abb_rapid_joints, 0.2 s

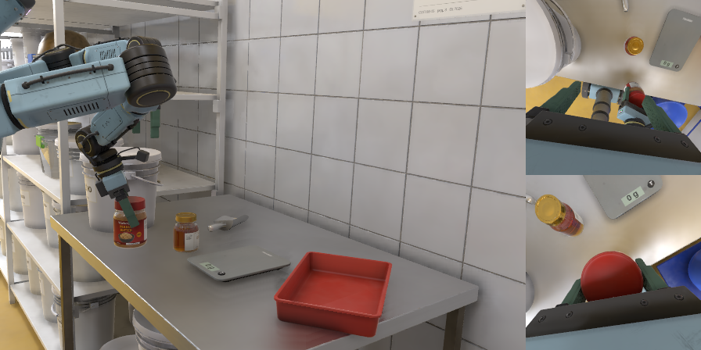R joints 110 25 -122 129 -111 73 -54, 373 -116 130, 36 -12 -92, -32 -95 0, 76. L joints 109 10 -90 77 108 -97 69, 457 -1 326, 0 0 -100, 0 -100 0, 110. Torso joints 292. Camera -82 -1259 466, 59 79 -18, 81 -59 4
T_ROB_R: MoveAbsJ [109.6,24.9,-122.1,129.2,-111.1,72.9,-53.6], vmax, fine, tool0;
T_ROB_R: g_MoveTo 76.1;
T_ROB_L: MoveAbsJ [109.4,9.6,-90.2,77.3,108.1,-97.1,68.9], vmax, fine, tool0;
T_ROB_L: g_MoveTo 110.0;
Set_torso [291.9];

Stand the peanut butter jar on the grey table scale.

T_ROB_R: MoveAbsJ [110.7,25.0,-121.6,129.5,-109.9,73.0,-53.9], vmax, fine, tool0;
T_ROB_R: g_MoveTo 66.1;
T_ROB_L: MoveAbsJ [109.5,9.7,-90.2,77.4,108.1,-97.1,69.0], vmax, fine, tool0;
